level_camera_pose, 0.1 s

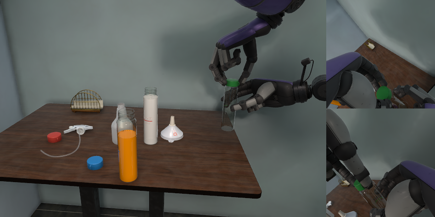R 290 335 950, -89 42 -18, -20 0 98, 46, tips 26 46 217, 42 117 219, 11 118 219, -17 74 98, -39 73 89. L 280 231 949, 3 100 2, 95 -2 -30, 39, tips 28 -47 218, 42 -112 219, 11 -112 219, -17 -76 97, -39 -73 89. Camera 451, 1 36 93, 100 -2 0
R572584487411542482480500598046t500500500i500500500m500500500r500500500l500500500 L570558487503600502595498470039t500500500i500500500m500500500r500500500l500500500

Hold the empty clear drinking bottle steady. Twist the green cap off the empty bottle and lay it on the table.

R572584487411542482480500598031t503535490i498483496m499482493l501500500 L570557487500600500599500513024t505463489i497519494m499517493r500499499l501501501
